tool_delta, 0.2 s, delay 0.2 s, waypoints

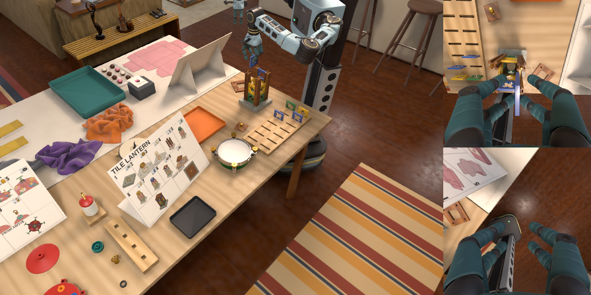R 95 883 1951, -1 100 0, 5 0 100, 36, tips 19 -26 131, 19 26 131, -19 26 131, -19 -25 131. L 151 860 1465, 1 100 -1, -73 1 68, 31, tips 19 24 131, 19 -24 131, -19 -9 127, -19 10 127. Base. Camera 1157, -1 72 69, 100 1 0

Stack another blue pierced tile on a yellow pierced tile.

R500499500500500500501t500500500i500500500m500499500r500500500 L497511512499500505501t500500500i500500500m500515492r500485492 B500499500
